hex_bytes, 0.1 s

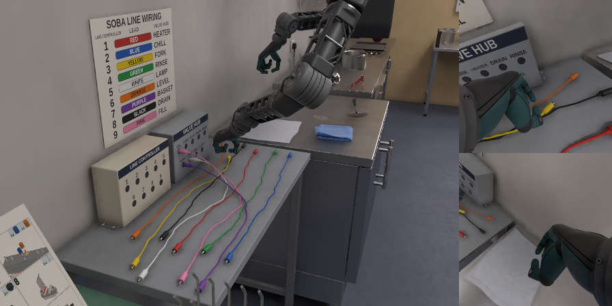R 177 407 1867, 20 98 -5, -95 21 22, 4, tips 17 33 106, 18 61 108, 6 43 74, -10 40 66. L -10 633 1514, 9 96 28, 95 0 -30, 5, tips 17 -32 106, 18 -60 107, 6 -44 74, -10 -40 66. Base. Camera 672, 0 39 92, 100 0 0

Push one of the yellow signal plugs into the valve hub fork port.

800800800800800800F378008008008008008008008008008008008007FE80383C82C801772F3C800800800800800800800800800800800800800800800
